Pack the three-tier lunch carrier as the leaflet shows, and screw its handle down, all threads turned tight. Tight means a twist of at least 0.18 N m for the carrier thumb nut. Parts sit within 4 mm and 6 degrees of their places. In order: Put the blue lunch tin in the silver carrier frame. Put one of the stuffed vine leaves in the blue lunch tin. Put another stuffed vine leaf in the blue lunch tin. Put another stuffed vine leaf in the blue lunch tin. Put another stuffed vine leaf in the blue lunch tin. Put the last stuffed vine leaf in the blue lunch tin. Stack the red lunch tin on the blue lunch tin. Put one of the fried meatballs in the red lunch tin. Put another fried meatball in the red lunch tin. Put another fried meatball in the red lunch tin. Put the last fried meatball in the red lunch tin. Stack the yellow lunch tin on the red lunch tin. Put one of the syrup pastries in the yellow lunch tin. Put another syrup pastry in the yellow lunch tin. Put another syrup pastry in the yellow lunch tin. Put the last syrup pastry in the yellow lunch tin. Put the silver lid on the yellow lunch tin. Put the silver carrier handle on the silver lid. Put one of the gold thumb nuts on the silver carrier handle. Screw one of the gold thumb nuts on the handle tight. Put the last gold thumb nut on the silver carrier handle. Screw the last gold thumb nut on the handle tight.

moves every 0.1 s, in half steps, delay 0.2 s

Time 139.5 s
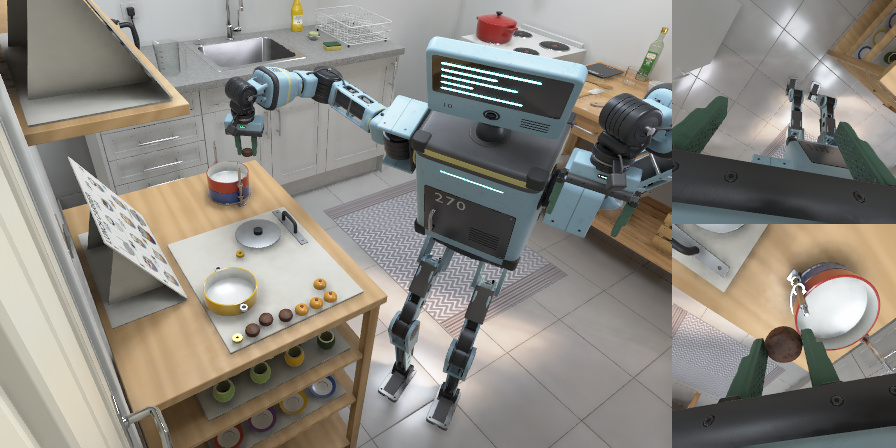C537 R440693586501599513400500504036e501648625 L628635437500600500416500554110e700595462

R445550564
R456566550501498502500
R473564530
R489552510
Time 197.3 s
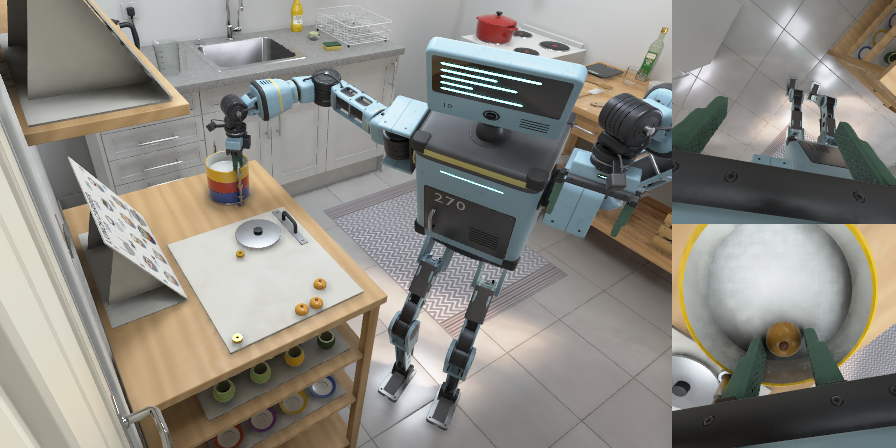C537 R431713596499600499502501600041e502651627 L628635437500600500416500554110e700595462

R523418466500498500500
R537436445501498502500
R547458426499498503500
R554478416499498503500e497504499
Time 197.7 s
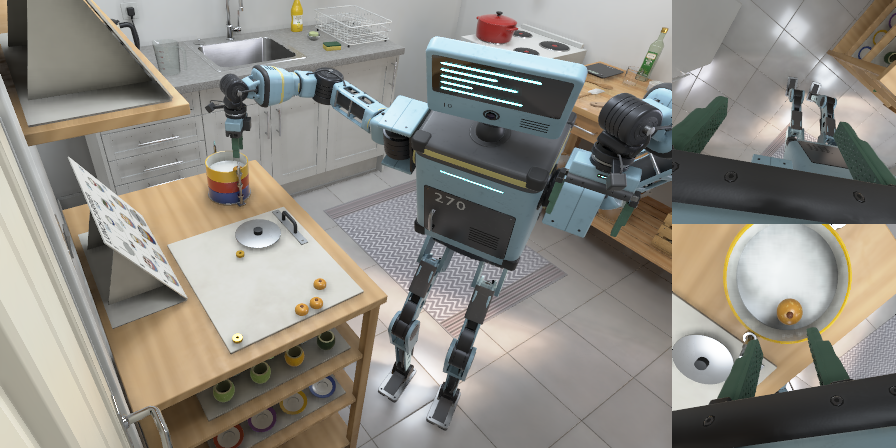C537 R433695592499600498502502600047e503649627 L628635437500600500416500554110e700595462

R556494413501496502500
R556504413
R558510412498498501500
R558512412499496503500
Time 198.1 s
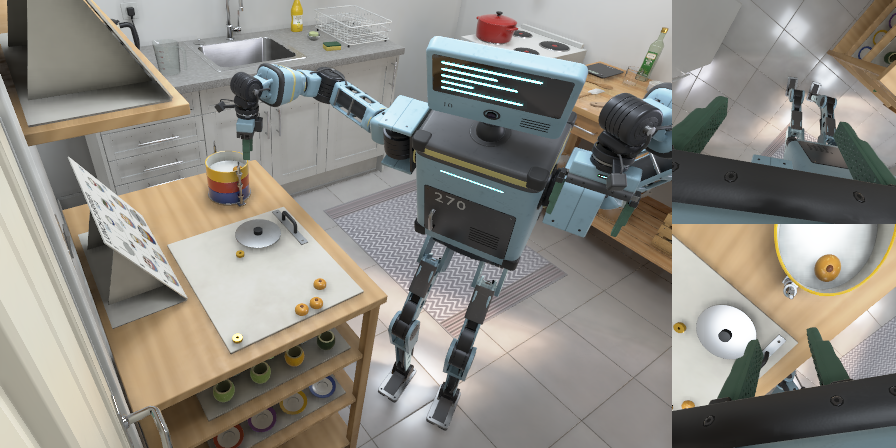C537 R445689575496600499500501600047e503649627 L628634437500600500416500554110e700595462

R557516414499496503500e470518473
R554520414
R554522414499498503500
R555526415499496503500
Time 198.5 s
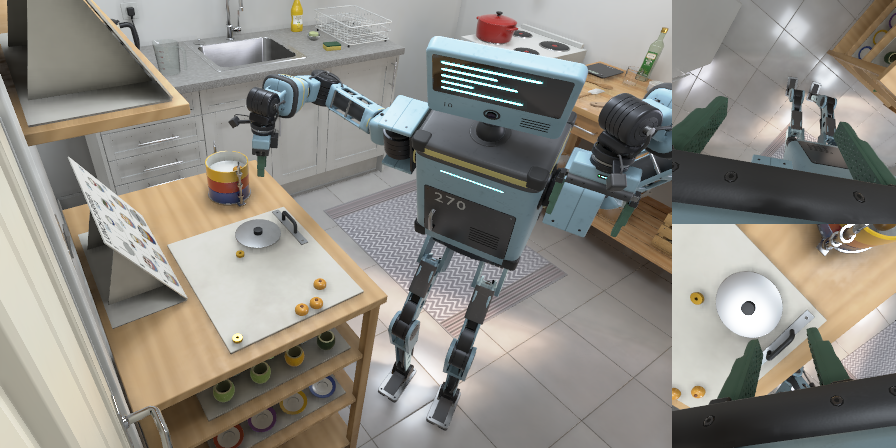C537 R458692556495600499497501600047e498651623 L629635437500600500416500554110e700595462

R555526415499496503500
R554528416
R554530416499498503500
R554532416499496503500
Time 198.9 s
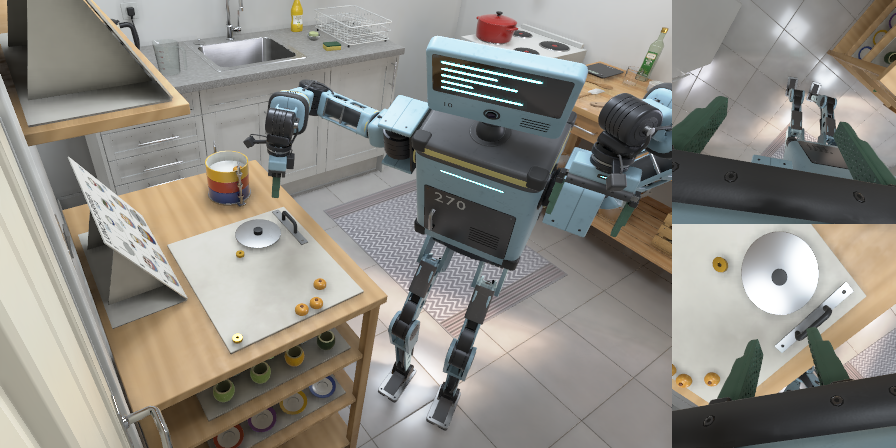C537 R470697537493600498495501600047e489655613 L628635437500600500416500554110e700595462

R555534418499496503500
R555536418501496502500
R553538419501498502500
R551540420499498503500
